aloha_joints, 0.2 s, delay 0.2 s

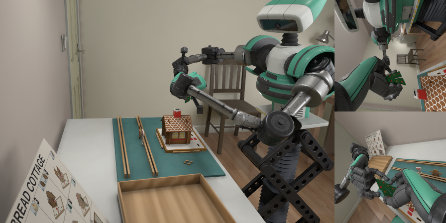R joints 81 58 -80 110 119 -39 41, 446 -15 1052, -44 78 -44, 90 37 -25, 24, tips 15 19 124, 15 72 125, 6 45 63, -10 43 56, -22 41 51. L joints 55 27 -37 85 127 -93 -118, 444 7 1070, 6 -84 -54, 88 30 -37, 27, tips 15 -18 124, 15 -76 125, 6 -44 74, -10 -40 66, -22 -39 60. Torso joints 274. Base. Camera 788 1154 1387, -20 -93 -32, -98 20 5
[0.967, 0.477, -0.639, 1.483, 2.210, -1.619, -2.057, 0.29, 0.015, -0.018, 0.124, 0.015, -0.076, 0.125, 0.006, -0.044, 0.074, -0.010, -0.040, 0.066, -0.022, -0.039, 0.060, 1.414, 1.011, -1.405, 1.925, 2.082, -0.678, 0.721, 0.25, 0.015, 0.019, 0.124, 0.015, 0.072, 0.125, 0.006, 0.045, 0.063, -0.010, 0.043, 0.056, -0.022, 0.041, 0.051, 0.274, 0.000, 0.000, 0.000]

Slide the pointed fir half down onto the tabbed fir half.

[0.967, 0.474, -0.641, 1.484, 2.207, -1.617, -2.057, 0.24, 0.015, -0.022, 0.124, 0.015, -0.072, 0.125, 0.006, -0.044, 0.075, -0.011, -0.040, 0.066, -0.021, -0.039, 0.060, 1.414, 1.011, -1.405, 1.925, 2.082, -0.678, 0.721, 0.09, 0.015, 0.034, 0.121, 0.016, 0.057, 0.122, 0.006, 0.044, 0.063, -0.010, 0.043, 0.056, -0.021, 0.041, 0.051, 0.274, 0.000, 0.000, 0.000]
